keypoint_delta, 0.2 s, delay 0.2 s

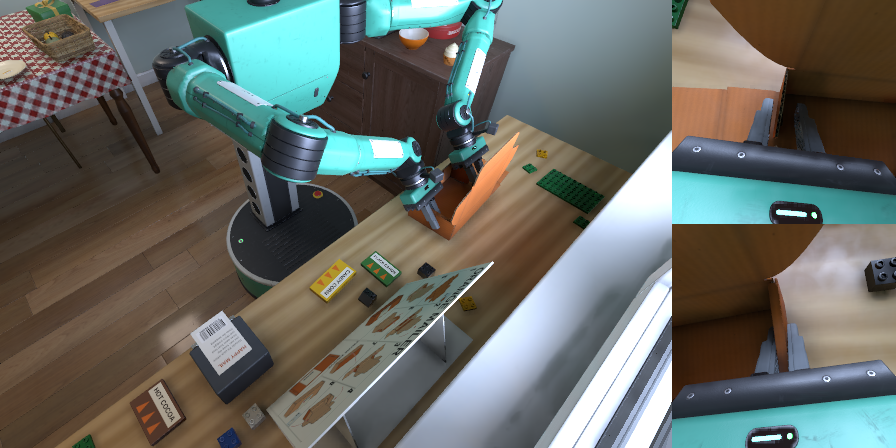R 253 769 634, 47 76 -45, -69 0 -73, 9. L 404 765 777, 44 74 -50, -74 -1 -67, 25. Base. Camera 804, -2 77 64, 100 2 0

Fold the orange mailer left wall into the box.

R495501521485500483496500498 L481436525479527532472527526 B500500500
